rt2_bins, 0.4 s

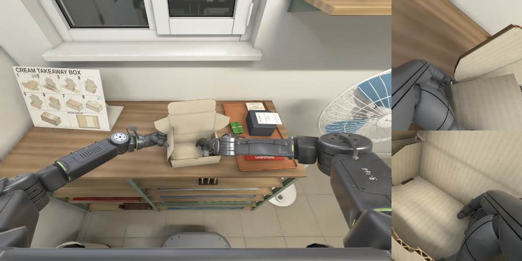R 488 -18 784, -12 36 -93, 95 30 0, 45, tips 15 1 104, 13 80 105, 5 36 62, -8 34 55, -18 33 50. L 515 117 841, -19 -97 -15, -87 10 49, 57, tips 15 9 104, 12 -85 105, 5 -37 62, -8 -34 55, -18 -33 50. Base. Head 0 52. Camera 126 1 1404, 62 0 -78, 0 -100 0

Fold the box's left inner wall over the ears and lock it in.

0 128 128 128 128 128 128 159 128 128 128 128 128 128 128 128 128 128 128 128 128 128 128 128 121 129 142 134 177 95 127 126 128 128 129 128 128 128 128 128 128 128 128 128 128 128 128 128 128 128
